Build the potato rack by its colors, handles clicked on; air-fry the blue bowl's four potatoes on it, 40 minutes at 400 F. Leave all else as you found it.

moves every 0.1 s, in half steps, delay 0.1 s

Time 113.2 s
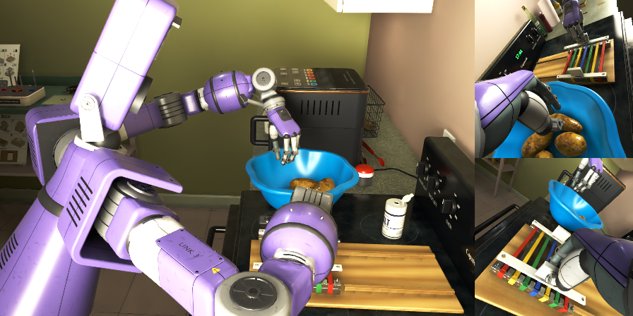C525 R535651451501600505512495599001t515537624i524553626m506554625r490542556e508605355 L533631538500600500443500582016t515468625i523437626m506438626r490460566e452603558

R499512488508504503500
R499514486510504505500
R499516486508504505500
R501514490504502502500
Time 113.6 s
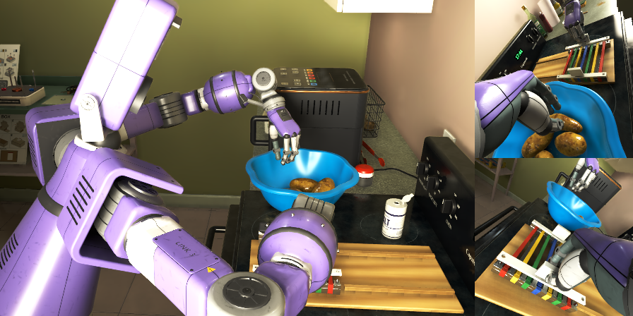C525 R535653449498599510514490599001t515537624i524553626m506554625r490542556e504602353 L533631538500600500443500582016t515468625i523437626m506438626r490460566e452603558

R500514496
R500512500
R500512500
R500508500
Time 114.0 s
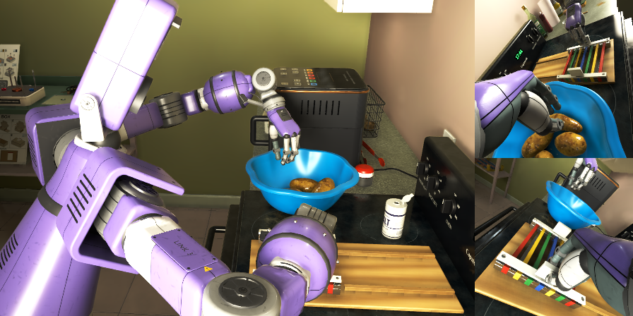C525 R535656448498599511515489598001t515537624i524553626m506554625r490542556e504602352 L533631538500600500443500582016t515468625i523437626m506438626r490460566e452603558

hold
hold
hold
E508501
E532505
